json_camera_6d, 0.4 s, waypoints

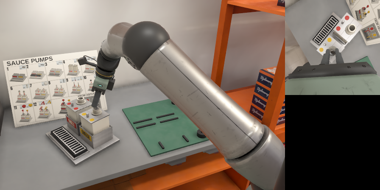R -180 28 942, -34 82 46, 3 -48 88, 18. Camera 1458, -1 -88 -48
{"arm": {"position": [-0.180, 0.028, 0.942], "rotation": [-0.942, -0.308, -0.138, 0.030, -0.482, 0.875], "gripper": 0.018}}

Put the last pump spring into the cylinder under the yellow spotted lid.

{"arm": {"position": [-0.180, 0.036, 0.947], "rotation": [-0.941, -0.309, -0.138, 0.030, -0.483, 0.875], "gripper": 0.012}}
